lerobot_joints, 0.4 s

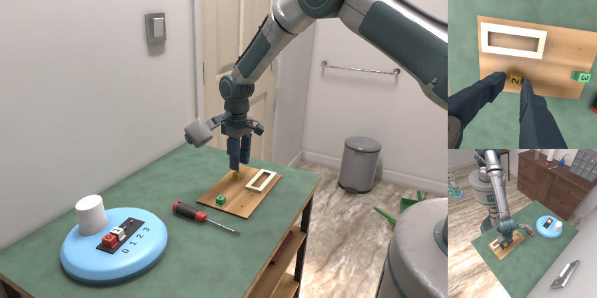R joints 6 57 80 0 43 -15, 675 -74 60, -1 0 -100, -15 99 0, 32. Torso joints 246. Base. Camera 29 568 551, 67 -61 -43, -67 -74 1
{"j1.pos": 6.4, "j2.pos": 57.2, "j3.pos": 79.8, "j4.pos": -0.3, "j5.pos": 43.2, "j6.pos": -14.7, "grip.pos": 35, "t1.pos": 245.9, "forward.pos": 0.0, "left.pos": 0.0, "turn_left.pos": 0.0}

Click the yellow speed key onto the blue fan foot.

{"j1.pos": 6.4, "j2.pos": 58.3, "j3.pos": 79.4, "j4.pos": -0.3, "j5.pos": 42.6, "j6.pos": -15.8, "grip.pos": 35, "t1.pos": 245.9, "forward.pos": 0.1, "left.pos": 0.1, "turn_left.pos": 0.0}
